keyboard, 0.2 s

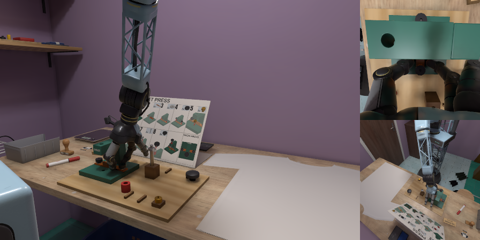R -231 348 859, -29 94 18, 50 -1 86, 30, tips 0 -27 176, 30 119 162, 0 26 178, -30 124 157. Base. Camera 405, 0 21 98, 100 0 0

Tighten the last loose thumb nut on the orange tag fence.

-
